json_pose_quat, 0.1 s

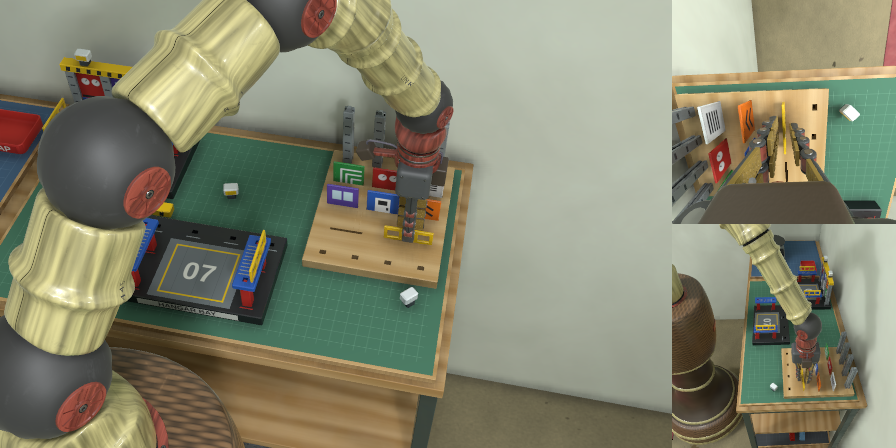R 587 -327 72, 3 0 -100, -100 4 -3, 18. Base. Camera -284 -338 1094, 64 10 -76, 16 -99 1
{"arm": {"position": [0.587, -0.327, 0.072], "rotation": [0.011, -0.694, 0.720, -0.012], "gripper": 0.018}, "base": [0.000, 0.000, 0.000]}

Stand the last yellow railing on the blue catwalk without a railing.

{"arm": {"position": [0.586, -0.327, 0.060], "rotation": [0.011, -0.694, 0.720, -0.013]}}
